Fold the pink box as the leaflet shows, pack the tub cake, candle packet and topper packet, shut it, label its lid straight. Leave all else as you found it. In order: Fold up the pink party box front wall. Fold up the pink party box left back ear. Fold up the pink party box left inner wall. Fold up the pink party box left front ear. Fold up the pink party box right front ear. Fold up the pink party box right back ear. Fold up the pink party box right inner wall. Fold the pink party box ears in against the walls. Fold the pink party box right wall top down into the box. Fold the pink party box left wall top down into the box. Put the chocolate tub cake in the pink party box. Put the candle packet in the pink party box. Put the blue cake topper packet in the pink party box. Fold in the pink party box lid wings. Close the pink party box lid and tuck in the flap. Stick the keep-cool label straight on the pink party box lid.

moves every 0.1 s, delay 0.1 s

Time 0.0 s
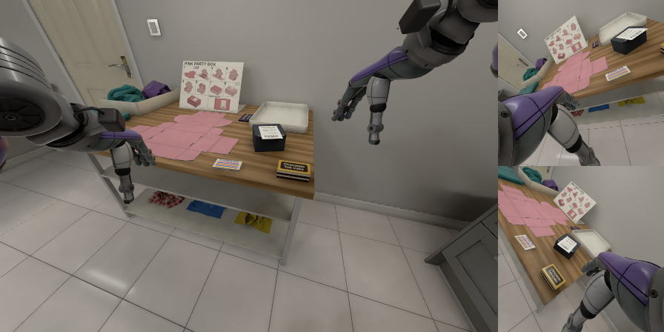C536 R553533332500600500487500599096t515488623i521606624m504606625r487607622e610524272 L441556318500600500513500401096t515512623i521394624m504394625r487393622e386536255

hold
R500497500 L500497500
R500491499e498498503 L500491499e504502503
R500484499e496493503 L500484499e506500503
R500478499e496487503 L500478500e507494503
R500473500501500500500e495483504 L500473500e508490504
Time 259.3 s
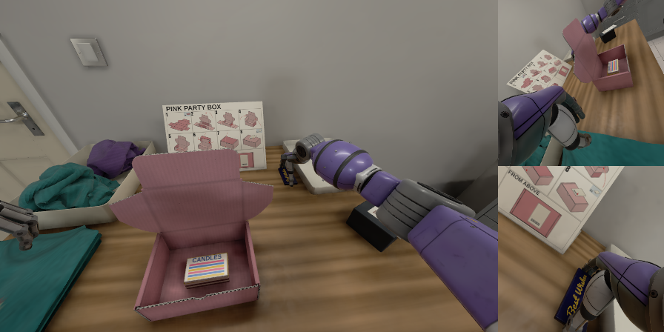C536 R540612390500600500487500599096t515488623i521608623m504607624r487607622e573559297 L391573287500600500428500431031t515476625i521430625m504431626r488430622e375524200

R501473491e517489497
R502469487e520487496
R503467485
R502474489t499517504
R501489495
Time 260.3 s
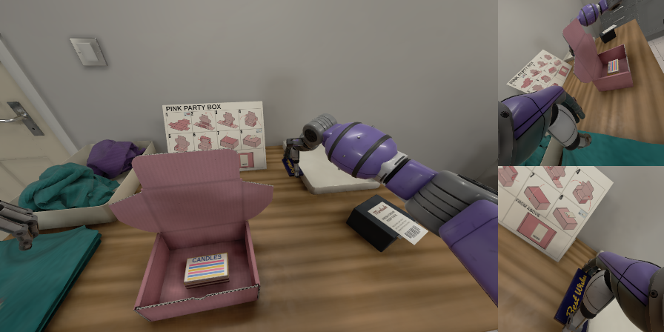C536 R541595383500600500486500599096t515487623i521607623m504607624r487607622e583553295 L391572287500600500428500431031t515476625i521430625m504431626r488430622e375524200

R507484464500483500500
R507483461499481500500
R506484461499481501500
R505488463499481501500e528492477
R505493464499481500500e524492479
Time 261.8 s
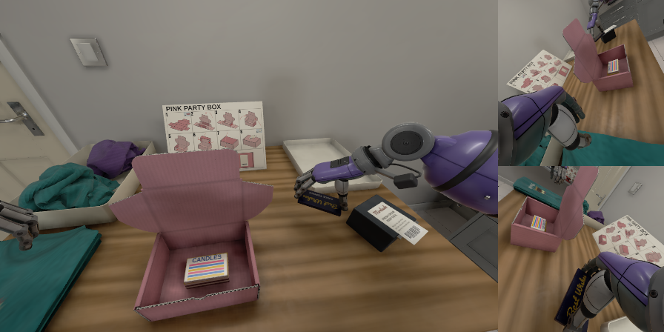C536 R546584325500600501408500539096t514487623i521607624m504607624r488606622e616544263 L391573287500600500428500431031t515476625i521430625m504431626r488430622e375524200

R477500463499481500500
R475500464499481500500
R472500467499482500500e496502509
R465501472499484500500e489506519
R456500480499487500500e478515531
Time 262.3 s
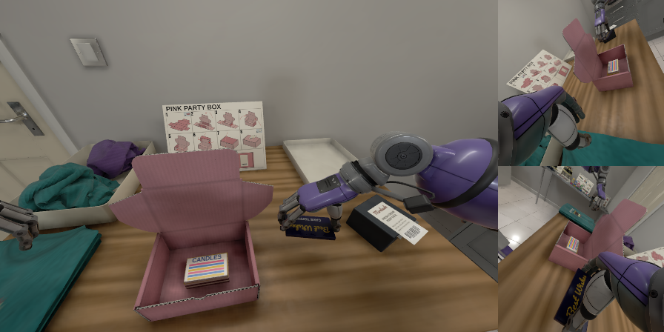C536 R532584306500600501400500505096t515487623i521607623m504607624r488606622e616545264 L391572287500600500428500431031t515476625i521430625m504431626r488430622e375524200

R449500485499489500500
R446500488500490500500
R447501488500493501500
R447501489500496501500
R447502490
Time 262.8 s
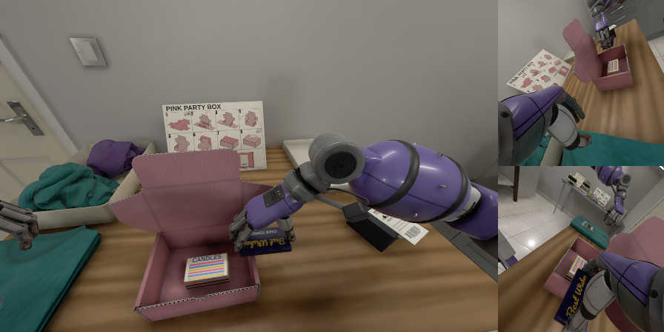C536 R504584298500600500401500487096t515487623i521607623m504607624r488606622e599554283 L391572287500600500428500431031t515476625i521430625m504431626r488430622e375524200

R446502490e453506528
R449506491
R452514492500499501500
R463523494
R484530497
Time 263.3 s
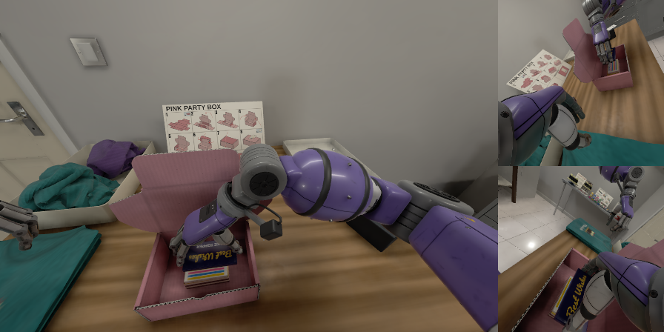C536 R477589293500600499401500485096t515487623i521607623m504607624r488606622e573559297 L391572287500600500428500431031t515476625i521430625m504431626r488430622e375524200

R497530499
R502524500
R501513501
R500506500
hold
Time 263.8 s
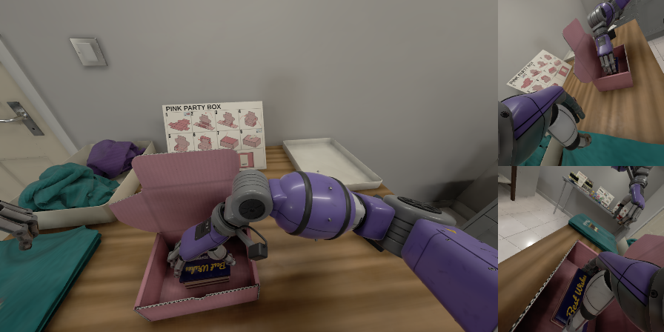C536 R474600293500600500401500485096t515486623i521607624m504606624r488606622e570566295 L391572287500600500428500431031t515476625i521430625m504431626r488430622e375524200

hold
Rt500513503i499493502m500497500r500497501
R501502500t500504501i500498501m500499500r500499500
Rt500499500i500501500m500501500r500501500
R501501501t500499499i500501499m500501499r500502499
R500500501t500499499i500501499m500502499r500502499
R500497500t500498498i500502498m500503498r500503498
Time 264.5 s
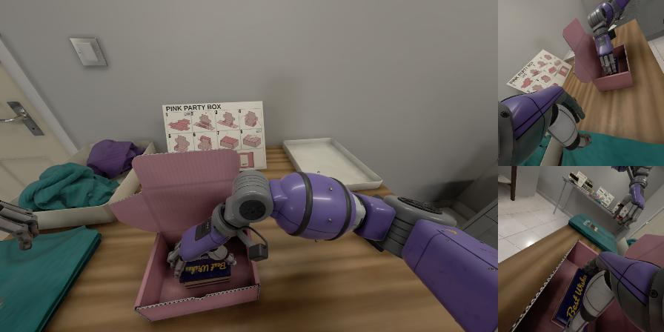C536 R474600293500600500401499485096t515484622i521609623m504608624r488607621e571566295 L391572287500600500428500431031t515476625i521430625m504431626r488430622e375524200

R500488500t500494496i500506496m500506497r500507496
R501478500500501500500t500491495i500509494m500508495r500509494
R502474498500504500500t500494496i500507496m500507496r500508495
R504471497500507500500t500497498
R506471497500509499500e504482506
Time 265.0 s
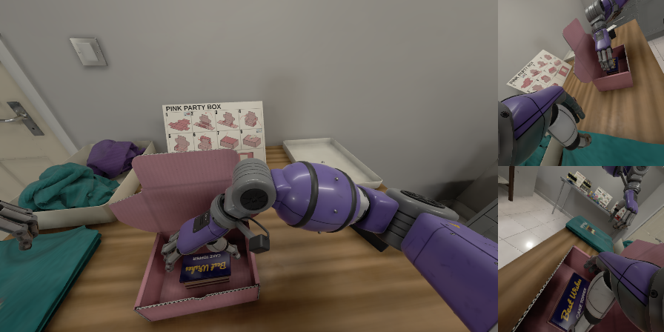C536 R475592293499600500401499488096t515476616i521617617m504617619r488617615e570563296 L391572287500600500428500431031t515476625i521430625m504431626r488430622e375524200

R507472497500511500500
R505483497500507500500
R502494499
hold
hold
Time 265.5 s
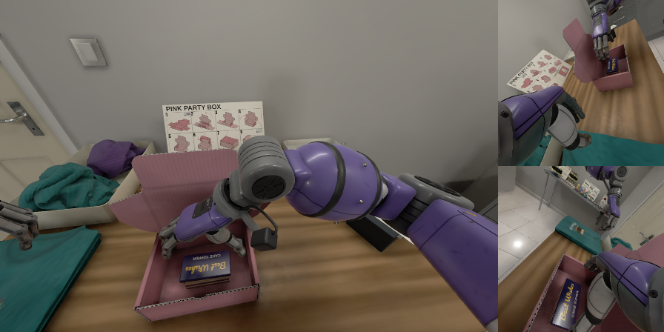C536 R477581291500600500400500501096t515476616i521618617m504618618r488619614e572556298 L391572287500600500428500431031t515476625i521430625m504431626r488430622e375524200

hold
Rt500501501i500498501
Rt501505503i500494504m500497502r500498501
Rt501508505i500491506m500493505r500494504
Rt502510506i500489507m500490507r500491506
Ri500493504m500491505r500491505
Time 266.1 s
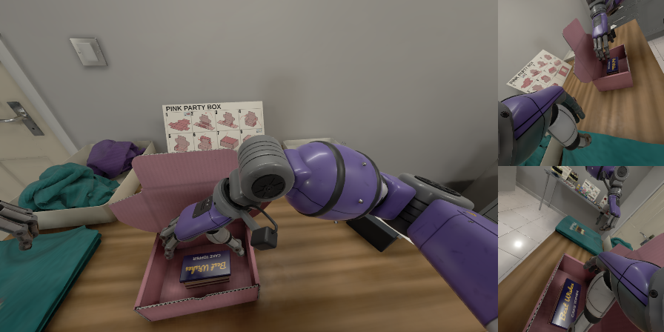C536 R477582291500600500400500501096t515480619i521613621m504615620r488616616e572556298 L391572287500600500428500431031t515476625i521430625m504431626r488430622e375524200

Rt499505502r500494503
hold
hold
hold
B493501501
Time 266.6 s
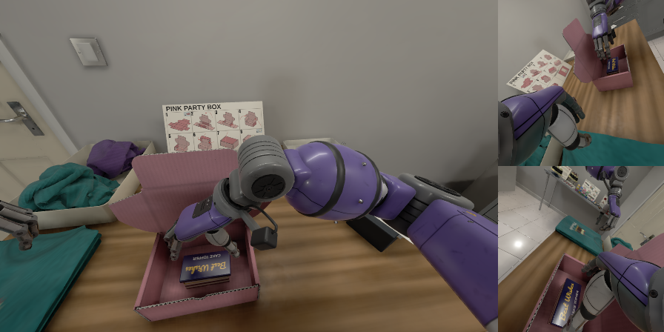C536 R477582291500600500400500501096t515488623i521606624m504606625r488607621e572556298 L391572287500600500428500431031t515476625i521430625m504431626r488430622e375524200

B480502502
B465504504
B452506506
B446507507
B445507507
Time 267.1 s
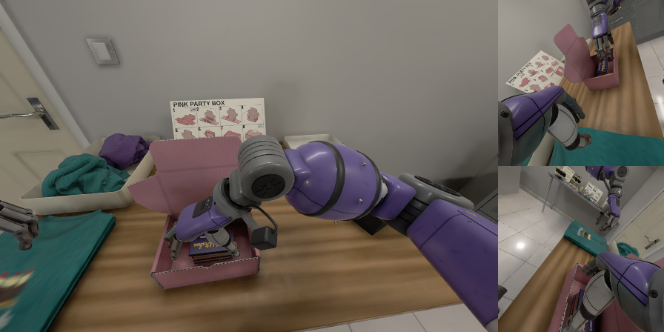C536 R477582291500600500400500501096t515488623i521606624m504606625r488607621e572556298 L391572287500600500428500431031t515476625i521430625m504431626r488430622e375524200

B452506506
B461504504
B476503503
hold
hold
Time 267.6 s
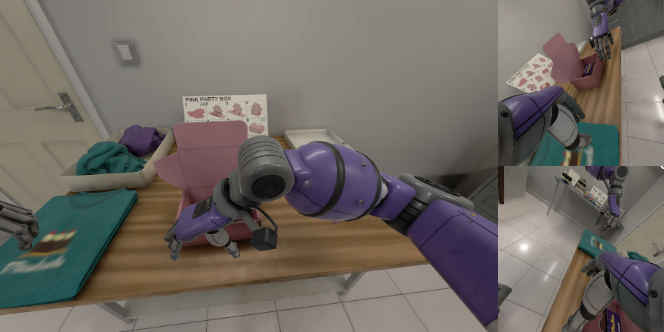C536 R477581292500600500400500501096t515488623i521606624m504606625r488607621e572557299 L391572288500600501428500431031t515476625i521430625m504431626r488430622e375524201

hold
hold
hold
hold
hold
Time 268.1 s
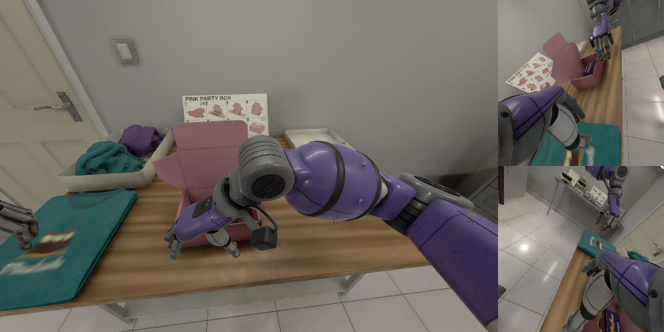C536 R477582291500600500400500501096t515488623i521606624m504606625r488607621e572556298 L391572287500600500428500431031t515476625i521430625m504431626r488430622e375524200

hold
hold
hold
hold
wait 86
R499489507500508500500t500507501i500494501m500498500r500497500 L511501508501504498500t500501500i500499500m500499500r500499500
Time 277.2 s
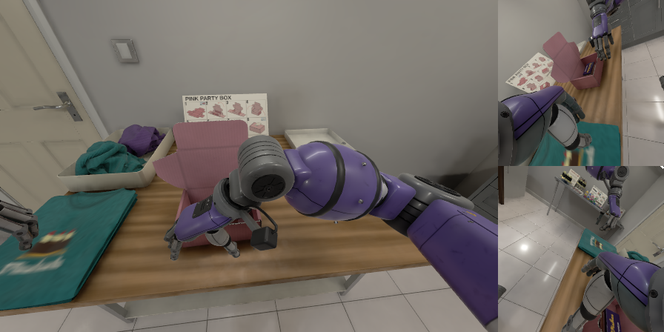C536 R477582291500600500400500501096t515488623i521606624m504606625r488607621e572556298 L391572287500600500428500431031t515476625i521430625m504431626r488430622e375524200

R498478515500516500500t500513501i500488501m500492500r500491500 L522503516501508497500
R497474518500518500500t500516501i500486501m500488500r500487500 L526504519501510497500
R498474518500518500500t500514500i500488500m500488500r500487500 L526504519502510496500
R498474517501518500500t500513500i500488500m500488500r500487500 L526504518502510496500
R497474517501519501500t500506500i500489500m500488500r500487500 L526503518502510496500
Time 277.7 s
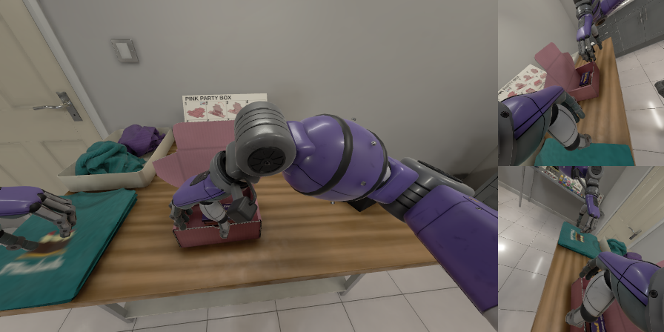C536 R476570299500600500404500529068t515507624i521588625m504592625r488592621e570550301 L403574296506600502418506443032t515477625i521430625m504430626r488429622e374530210

R497474517501518501500t500506500i500495500m500489500r500494500 L526503519502510496500
R498474518501518500500i500497500m500495500r500495500 L527504519502510496500
R498474518500519500500t500502500i500498500m500500499 L527504519502510496500
R497474517500518500500t500510499i500493499m500498499 L525503518502510496500
R497474517501518500500t500502500i500498500m500499500 L526503519502510496500
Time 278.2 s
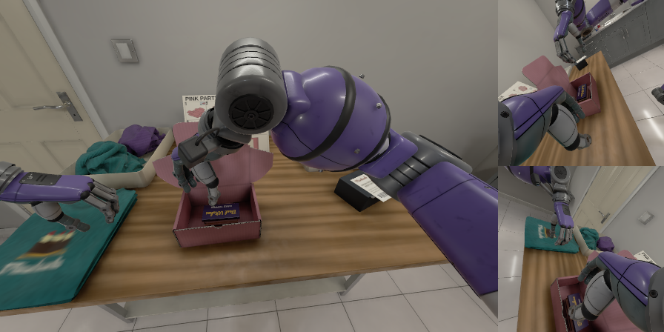C536 R475556309499600501420499561051t515514624i521579625m504582625r488581621e564540304 L418576306514599504409514460032t515477625i521429625m504430626r488429622e374540225

R497474518501519500500t500498500i500502500m500498501 L526504519501509497500
R498474518500519500500 L526504519501509497500e510511530
R498474517500518500500 L527504519502510496500
R498474517501518500500e485476500 L526503519502510496500
R497474517501518500500e488469498 L526504518502510496500
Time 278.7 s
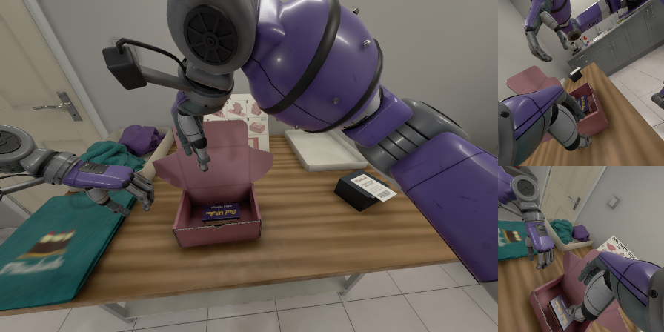C536 R474541319499600501446499584050t515515624i521579625m504580625r488580621e556528305 L433578316521598503405521478032t515477625i521429625m504430626r488429622e380548242

R497475517501518500500e493461494 L526504518502510496500
R497476519501518501500e492460492 L525504519502509497500
R497484529501512501500e491478495 L520508519501506498500
R495491541501506500500e489492498 L515511519501503499500
R493499550e485500500 L513516519
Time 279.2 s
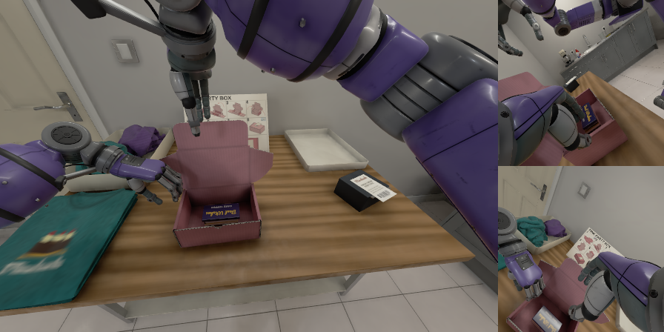C536 R472530332499600502473498596050t515514624i521579625m504579625r488580621e550511303 L446581327527596501404527494032t515477625i521429625m504430626r488429622e389553258

R493501549e485502500 L510515518
R496501531 L506509511
R499501510 L502503503
hold
hold
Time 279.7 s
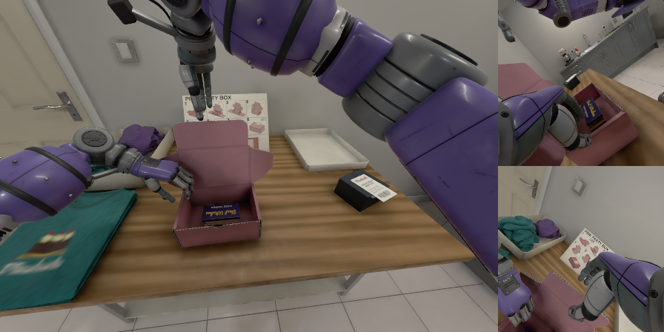C536 R470530348500600502473498596050t515514624i521579625m504579625r488580621e544511303 L449586333527596502404527494032t515477625i521429625m504430626r488429622e395556264

L499500500
hold
hold
R500500500 L499499500
hold
hold
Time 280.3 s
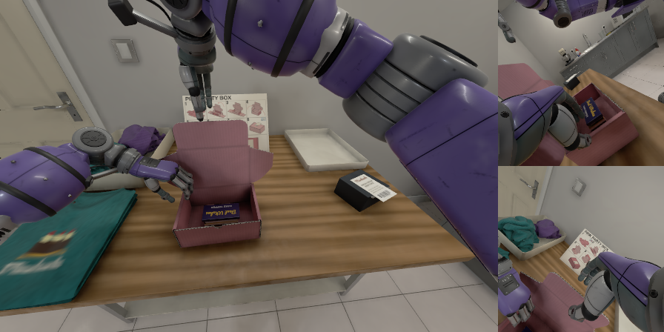C536 R470530348500600503473497596050t515514624i521579625m504579625r488580621e544511303 L449586333527596502404527494032t515477625i521429625m504430626r488429622e395556264

hold
R499506500 L500512501t500494500i500504500m500506500r500505500
R499512500 L499524503
R499515501 L499528504t500495500i500504500m500506499r500506500
R499515501 L499525504t500495500i500504500m500506499r500506500
R500517500 L499522503t500496500i500504500m500505500r500506500
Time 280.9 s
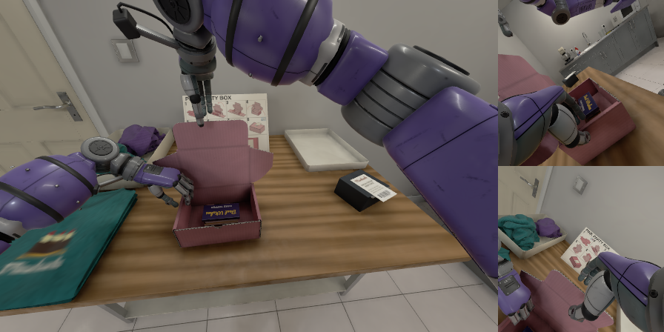C536 R470534348500600503473497596050t515514624i521579625m504579625r488580621e544513303 L449594334527596501404528494022t515471625i521433625m504436626r488434622e396559264

R500519499 L499518504t500495500i500505500m500504500r500506500
R500513500 L500511503t500495500i500505500m500505500r500506500
Lt500495500i500505500m500505500r500506500
Lt499500500i500505500m500505500r500506500
Li500505500m499500500r500501499
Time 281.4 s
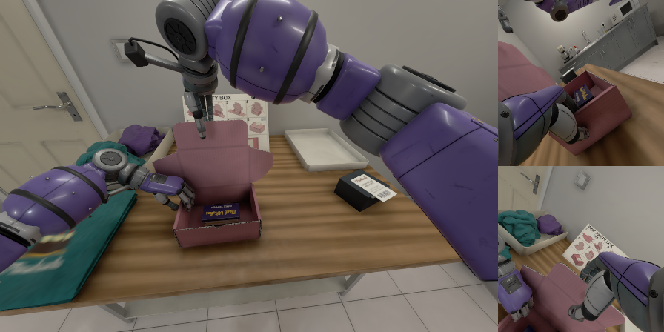C536 R469541348500600503473497596050t515514624i521579625m504579625r488580621e546518304 L448601335527596501404527494009t515466625i521441625m504443626r487443622e399562265

Li500505500
Lt501489497i500504498m500503498r500503499
L499503500t503472489i499513494m501509496r501504499
L500505500t505459479i499521489m501513494r501506498
L500507500t506457475i499525487m501514493r501508496
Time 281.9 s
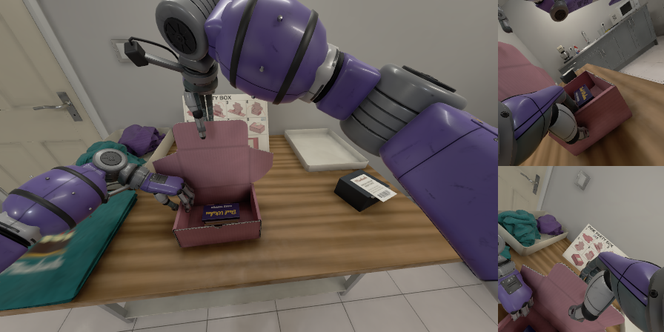C536 R469541348500600503473497596050t515514624i521579625m504579625r488580621e546518304 L448602335527596502404527494005t515464624i520444625m504444625r487445622e399562265

L500509500m501514493
Lt506459476
L501509500
Lm499515492
hold
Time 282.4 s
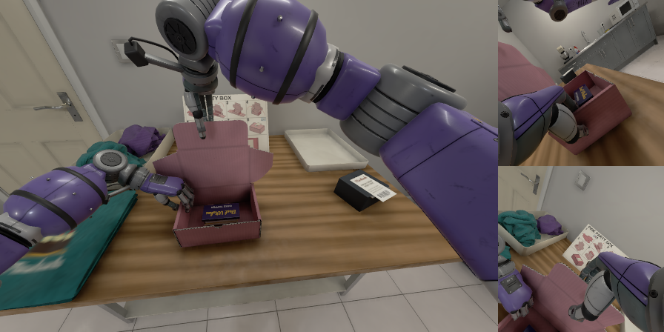C536 R469541348500600503473497596050t515514624i521579625m504579625r488580621e546518305 L448602336528596502404528495003t516462624i520444625m505445625r487445622e399562265

hold
hold
hold
R500500503
hold
hold
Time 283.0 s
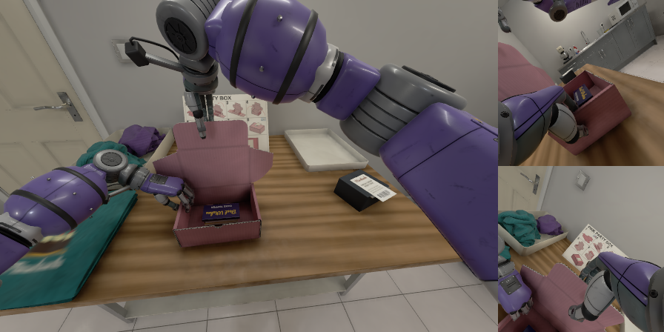C536 R470541349500600503473497596050t515514624i521579625m504579625r488580621e546518305 L448602335527596502404527495003t515462624i520444625m500445625r487445622e399562266

hold
R501502487 Lt505460476
R503503473
R505506469502500501500e514500500 Lt506459475m504513493r502507497
R505510470505500502500
R504517473507500502500
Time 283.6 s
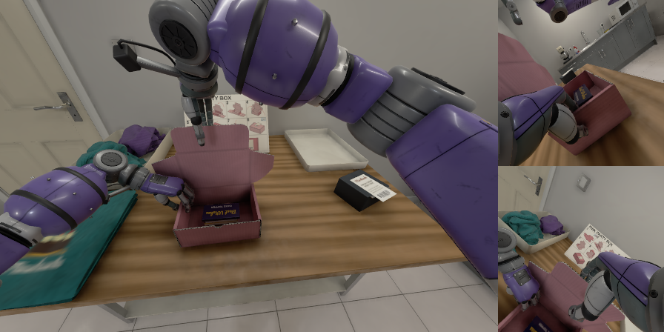C536 R471542338498600506473494596051t515514624i521580625m504579625r488580621e552518305 L448602335527596502404527495003t515462624i520444625m502445625r487445622e399562265

R503523476509500502500i500498500
R503528481510500503500
R502532486511500503500
R501535493512500503500i500496500
R501537497513500503500i500494500e505520501
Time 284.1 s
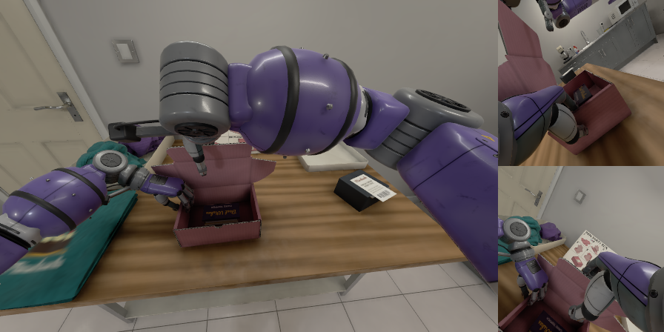C536 R472553328493597524475475593053t515514624i521583625m504581625r488580621e556525305 L448602336527596504404527495003t515462623i520444625m503444625r488444622e399563265

R500536503513500503500i500492500m500496499e504520501
R499534506511499502500e501521500 Lt507461477m502515493r501507497
R499526504505499501500i499489500m500493499r500498501e501515500
Ri499487500m501492500r500497501
R500513501i500486500m501491500r500496500
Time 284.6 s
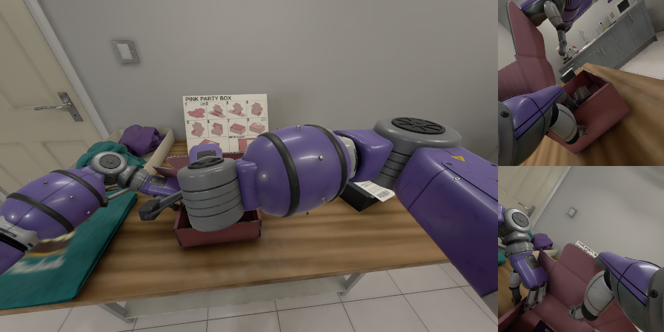C536 R472565330486587547477451584056t515514624i521586625m503584625r488582621e558534306 L448603335527596506404527496003t515461623i520443625m502443625r488443622e398563264

Ri500485500m501490500
Ri500484499m500490499r500496500
Ri500484499m500490499r500496500
Ri500483498m500490499
Ri500483498m501490499
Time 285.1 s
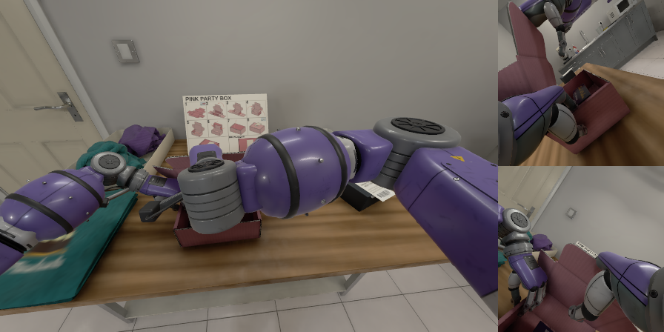C536 R472564330486587548477450584053t515514624i521583626m504582626r488580622e558533306 L448603335527596506404527496003t514460623i520443625m502443626r488443622e398563264

Ri500483498m501490499
Ri500483498 Lt509462478i499527486m503516492
Ri499483498
R501507499496500498500 Lm501517491
R501498498495500498500i499482497m500491498 Lm497519489
